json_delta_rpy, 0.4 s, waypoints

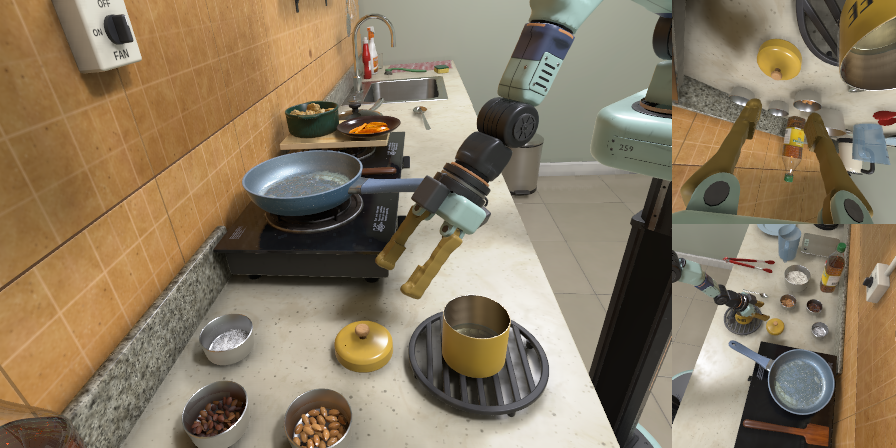R 507 -112 987, 65 -16 -75, 24 97 0, 55. Camera 796 212 1310, -46 -74 -49, -82 57 -10

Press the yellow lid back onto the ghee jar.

{"arm": {"position": {"x": 11.8, "y": -21.5, "z": -42.6}, "rotation": {"roll": 0.5, "pitch": 1.7, "yaw": -2.6}, "grip": 0.52}}
